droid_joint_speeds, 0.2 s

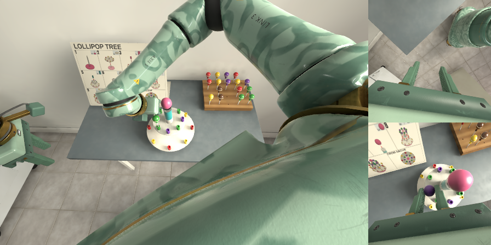R joints 98 14 -117 109 -146 109 -78, 426 -110 200, 31 -38 -87, -63 -77 11, 25. L joints 103 47 -111 111 116 -88 -1, 432 220 233, 0 0 -100, -100 -2 0, 48. Torso joints 398. Base. Head -33 60. Camera 102 -37 639, 42 -28 -86, -55 -83 0

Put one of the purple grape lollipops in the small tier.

[0.00, 0.00, -0.01, 0.01, -0.01, 0.00, 0.01, 0.64, 0.00, 0.00, 0.00, 0.00, 0.00, 0.00, 0.00, 0.56, 0.000, 0.000, 0.000, 0.00, 0.00, 0.00]
